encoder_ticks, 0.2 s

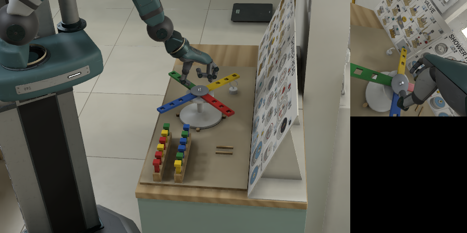R joints -73 36 125 -16 -5, 190 474 139, 4 -4 -100, 22 97 -3, 36, tips 16 12 113, 15 82 113, 7 44 68. Torso joints 734. Base. Camera 1473 -173 1061, -74 32 -59, 44 90 -6
1215,2455,3465,1867,1994,36,16,12,113,15,82,113,7,44,68,734,0,0,2048

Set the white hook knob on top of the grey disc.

1215,2436,3466,1886,1994,37,15,11,113,15,82,114,7,44,73,734,0,0,2048
